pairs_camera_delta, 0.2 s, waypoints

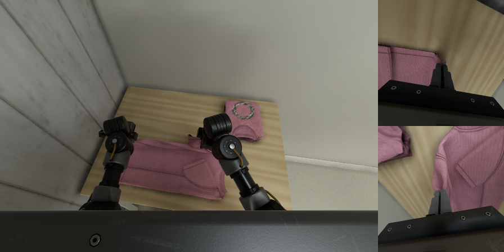R 65 62 775, -13 30 95, -18 93 -32, 2. L -272 67 857, -3 30 95, 16 -94 30, 4. Base. Head 0 58. Camera 826, 0 -53 -85

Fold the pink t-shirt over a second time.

R: position x=-4 y=+25 z=-15 rotation rx=+2.5 ry=-0.6 rz=+1.0 grip=+2 | L: position x=-1 y=+9 z=-5 rotation rx=+3.0 ry=+0.3 rz=+0.4 grip=+1 | base forward=+0 left=+0 turn_left=+0.0
